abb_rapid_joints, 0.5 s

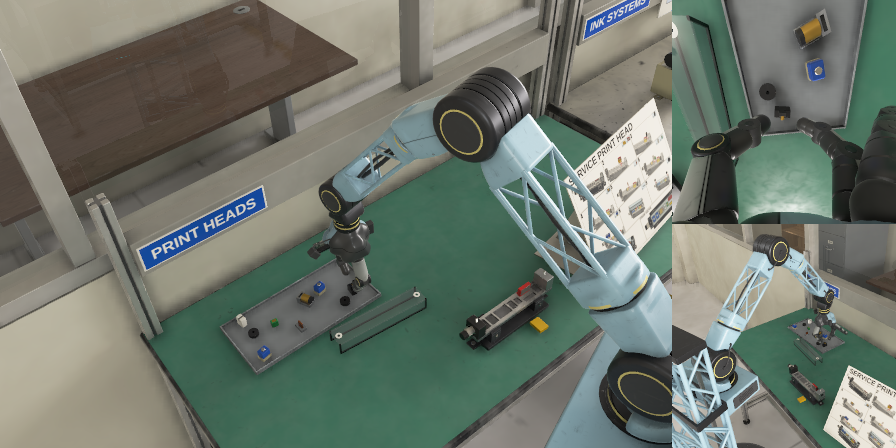R joints 5 42 -2 99 1 38 19, 752 -90 60, 3 -2 -100, 89 -45 3, 35, tips 0 -30 176, 30 122 159, 0 28 178, -30 123 159. Torso joints 479. Base. Camera 52 789 1279, 47 -56 -68, -81 -57 -8
MoveAbsJ [5.3,41.5,-2.4,99.0,1.0,37.8,18.8], vmax, fine, tool0;
g_MoveTo 35.0;
Set_thumb [0.0,-30.4,175.7];
Set_index [30.3,122.3,159.2];
Set_middle [0.0,27.9,177.8];
Set_ring [-30.3,122.8,158.8];
Set_torso [478.7];
Set_base [0.0,0.0,0.0];

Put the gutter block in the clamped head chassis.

MoveAbsJ [5.2,43.7,-2.4,99.1,1.2,35.5,19.1], vmax, fine, tool0;
g_MoveTo 21.1;
Set_thumb [0.0,-22.3,175.7];
Set_index [30.3,124.9,156.7];
Set_middle [0.0,19.8,177.8];
Set_ring [-30.3,124.6,157.0];
Set_base [-0.2,0.0,0.0];
